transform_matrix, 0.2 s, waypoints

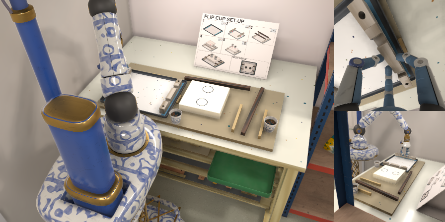R 465 253 65, 1 4 -100, 87 50 3, 28, tips 0 -22 145, 22 13 147, -17 8 145. Base. Camera -614 -458 995, 68 29 -67, 36 -93 -4
matrix: -0.498 0.867 0.013 0.465 0.867 0.497 0.042 0.253 0.030 0.032 -0.999 0.065; gripper: 0.028; thumb: 0.000 -0.022 0.145; index: 0.022 0.013 0.147; middle: -0.017 0.008 0.145
base: 0.000 0.000 0.000

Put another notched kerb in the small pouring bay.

matrix: -0.495 0.869 0.016 0.465 0.868 0.494 0.044 0.253 0.031 0.036 -0.999 0.055; gripper: 0.013; index: 0.016 0.009 0.145; middle: -0.013 0.010 0.145
